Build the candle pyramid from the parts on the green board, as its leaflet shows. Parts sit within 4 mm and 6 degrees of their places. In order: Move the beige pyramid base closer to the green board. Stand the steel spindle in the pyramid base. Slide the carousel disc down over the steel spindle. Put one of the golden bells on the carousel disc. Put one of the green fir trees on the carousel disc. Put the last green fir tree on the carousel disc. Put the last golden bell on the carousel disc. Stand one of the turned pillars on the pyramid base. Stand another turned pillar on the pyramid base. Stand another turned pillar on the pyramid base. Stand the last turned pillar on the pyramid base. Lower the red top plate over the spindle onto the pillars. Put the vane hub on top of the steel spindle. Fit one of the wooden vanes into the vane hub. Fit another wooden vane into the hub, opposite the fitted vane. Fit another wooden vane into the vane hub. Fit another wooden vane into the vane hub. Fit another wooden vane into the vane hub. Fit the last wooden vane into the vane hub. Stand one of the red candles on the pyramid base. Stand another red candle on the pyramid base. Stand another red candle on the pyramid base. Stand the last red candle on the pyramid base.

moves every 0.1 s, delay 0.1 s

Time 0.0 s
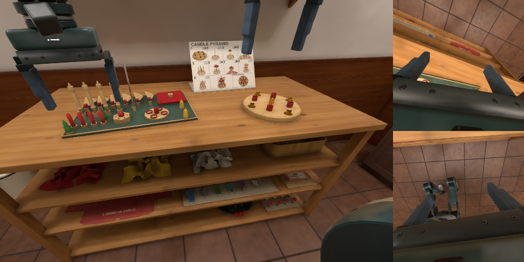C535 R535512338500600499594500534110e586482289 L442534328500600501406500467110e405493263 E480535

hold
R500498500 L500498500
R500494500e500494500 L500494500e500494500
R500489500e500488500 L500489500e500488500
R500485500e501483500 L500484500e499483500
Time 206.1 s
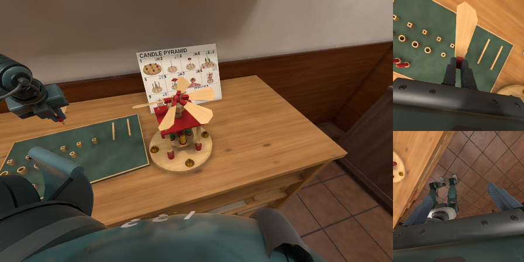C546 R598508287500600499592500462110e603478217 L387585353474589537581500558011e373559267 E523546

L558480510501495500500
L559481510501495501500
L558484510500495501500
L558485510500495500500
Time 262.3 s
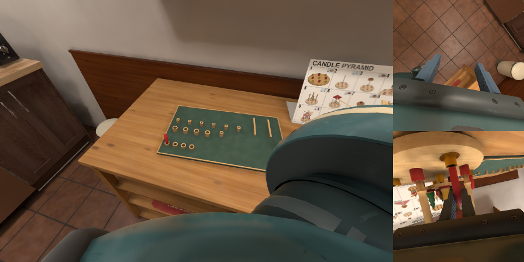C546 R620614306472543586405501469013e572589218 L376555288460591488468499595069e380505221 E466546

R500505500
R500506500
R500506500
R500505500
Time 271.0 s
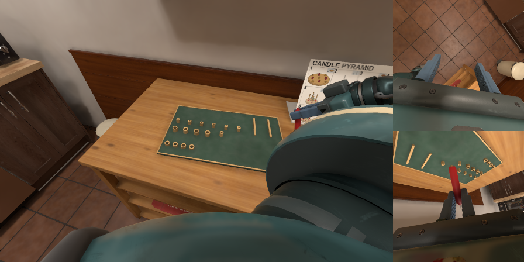C546 R569569336457574552423500436013e603587261 L376555288460591488468499595069e380505221 E466546

R558480472503515502500e494497469
R558481472505514503500e494492464
R559481471506514503500e494491466
R559481471506514503500e494495478
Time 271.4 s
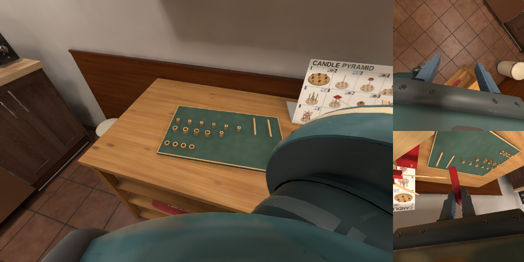C546 R594560323467569565411500455013e601583245 L376555288460591488468499595069e380505221 E466546

R559482471507514503500
R559484470508514503500e494494482
R559486470509513502500e495489477
R562491471510513502500e497491484
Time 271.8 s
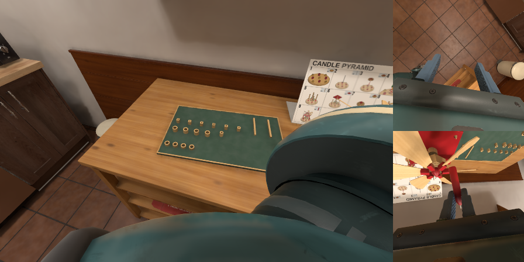C546 R619552311479560577404500474013e599581237 L376555288460591488468499595069e380506221 E466546

R563498475510512502500
R560514484509510501500
R555530494509507500500
R543545506507503500500
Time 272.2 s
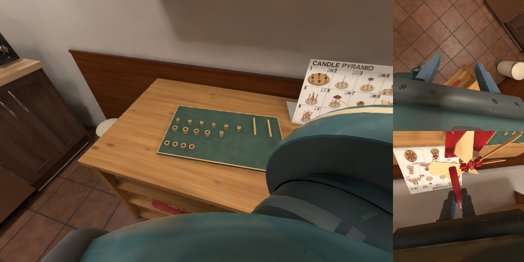C546 R645554302490547587401501489013e598579233 L376555288460591488468499595069e380505222 E466546

R529554516505499500500e497519521
R516558522503496500500e496519523
R507560526501494500500e496517522
R501561529500493500500e497515522
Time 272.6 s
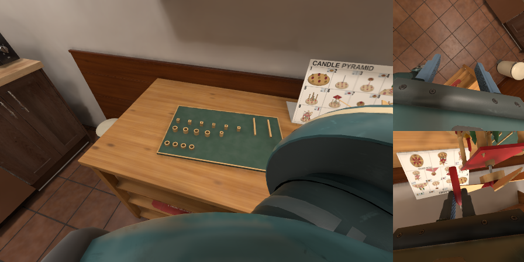C546 R656577309487541590401501485013e597586241 L376555288460591488468499595069e380506221 E466546

R498558530500493500500e498512522
R494555530499492500500e499509523
R492550527499492500500
R494537520499494500500
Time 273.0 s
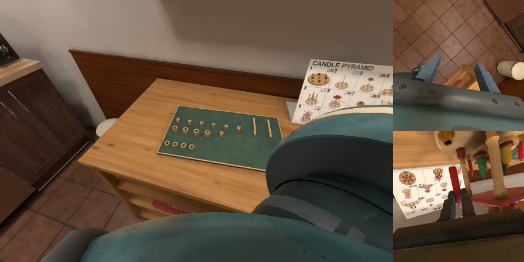C546 R655603322476541588404501473013e596591252 L376555288460591488468499595069e380505221 E466546

R496524512499497499500
R498512506
hold
R500499500
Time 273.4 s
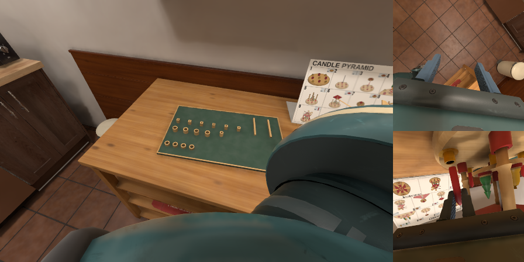C546 R653612327473542586405501469013e597593257 L376555288460591488468499595069e380506221 E466546

hold
R500500500
R500502500
R500505501
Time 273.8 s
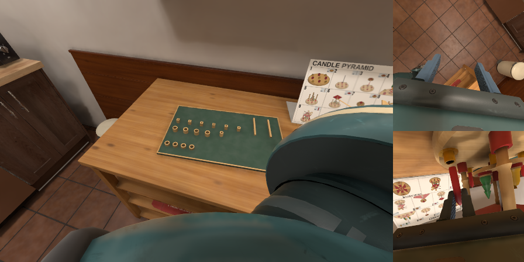C546 R653612327473542586405501469013e597592256 L376555288460591488468499595069e380505222 E466546

R501506501499500501500
R501505501
R500505500
R500505500
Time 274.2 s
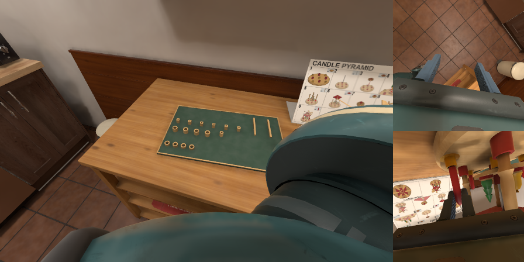C546 R654614327472543586405500469013e597592257 L376555288460591488468499595069e380505221 E466546

R500506500
R499507500
R499506500
R500506500
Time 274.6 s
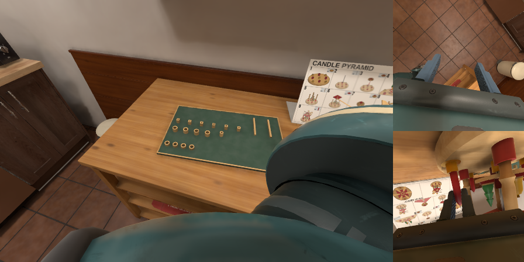C546 R654617328473542586405501469013e597593258 L376555288460591488468499595069e380505221 E466546

R500506500
hold
hold
hold
R500500500500500500512
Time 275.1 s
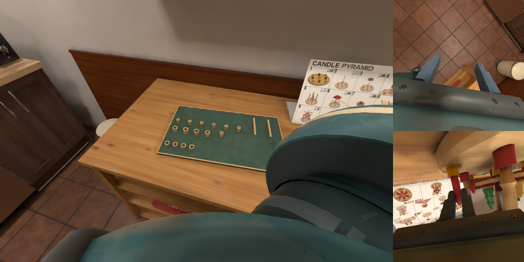C546 R654618328472542586405501469013e597593258 L376555288460591488468499595069e380506222 E466546

hold
hold
hold
R500499498
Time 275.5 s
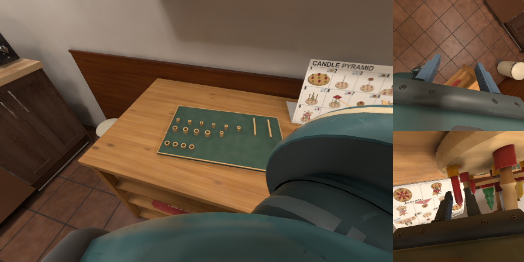C546 R654618328472542586405500469025e597593258 L376555288460591488468499595069e380505221 E466546

R503494489
R507490478e503495491
R512491467e506491489
R516495460e510486487
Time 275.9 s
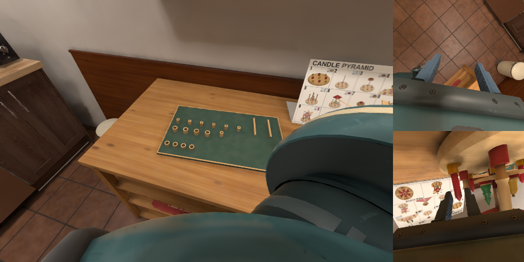C546 R655616323472542586405501469025e597592256 L376555288460591488468499595069e380505221 E466546

R518498457e513481488
R518499457500500500540e515477491
R514500467500500500540
R509501478500500500540
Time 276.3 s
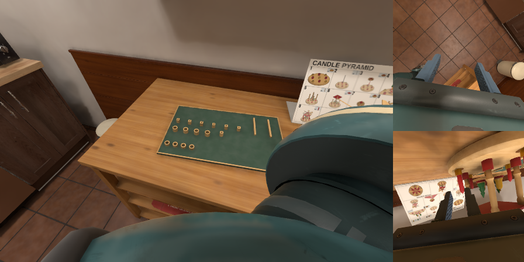C546 R663614304472542586405500469028e603584251 L376555288460591488468499595069e380505222 E466546

R504501490499500500533
R501500497
hold
hold
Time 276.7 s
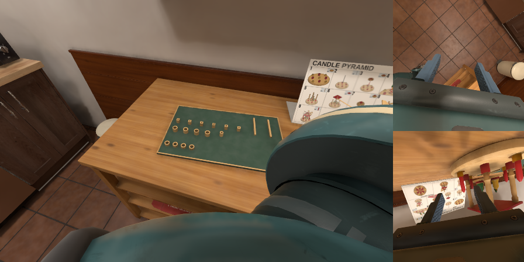C546 R665614299472543586405500469064e606579250 L376555288460591488468499595069e380505222 E466546

hold
hold
B500500497
B499500490
B499501479
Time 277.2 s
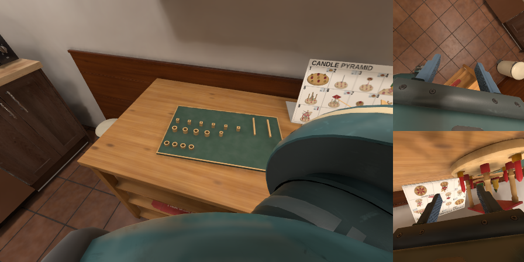C546 R665614299472543586405500469070e606579250 L376555288460591488468499595069e380505221 E466546

B498501467
B497502456
B497502448
B497502441
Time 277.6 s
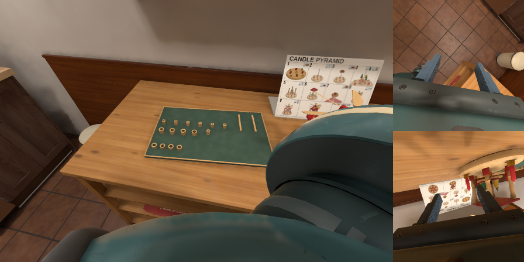C546 R665615299472543586405500469070e605579252 L376555288460591488468499595069e380505219 E466546

B496502434
B496503428
B496503426
R500500500 B496503422
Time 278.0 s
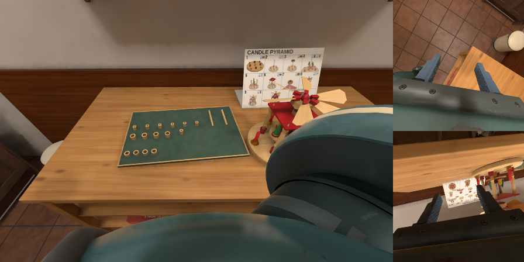C546 R665615299472543586405500469070e605579253 L376555288460591488468499595069e380505218 E466546

B495503424
B495503425
B496502429
B497502434
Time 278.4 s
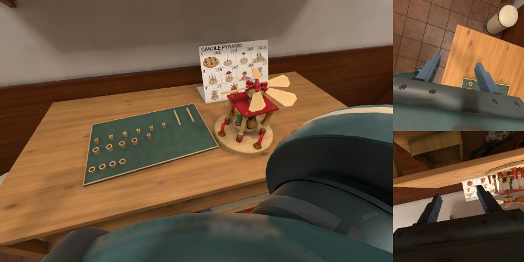C546 R665615299472543586405500469070e605579253 L376555288460591488468499595069e380505218 E466546

B497502442
B497502450
B497502458
B498501469
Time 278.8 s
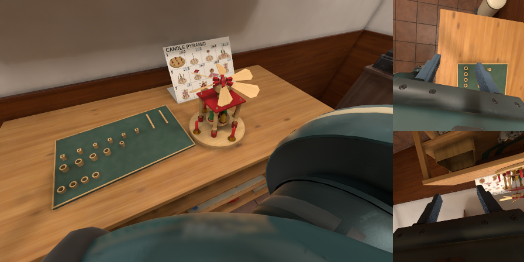C546 R665615299472543586405500469070e605579252 L376555288460591488468499595069e380505220 E466546

B499500479
B500500491
hold
hold
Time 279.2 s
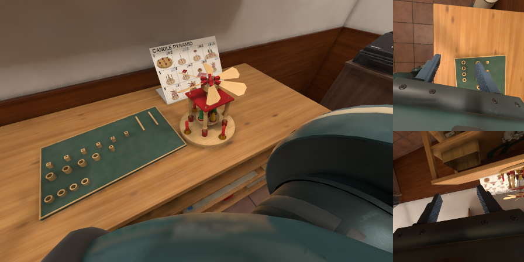C546 R665615299472543586405500469070e606579250 L376555288460591488468499595069e380505222 E466546

hold
hold
R492497505498500500460
R482492511496501499460
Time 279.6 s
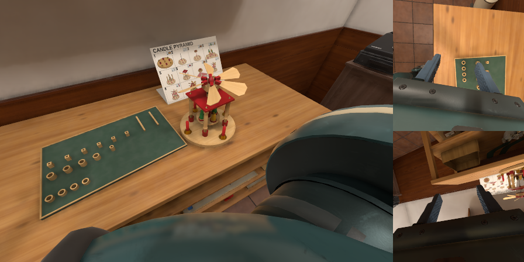C546 R665614299472543586405500469070e606579250 L376555288460591488468499595069e380505221 E466546

R473488516495502498460
R469486519494502498460
R464484523493502498464e473522490
R458481526492502498500e475519493
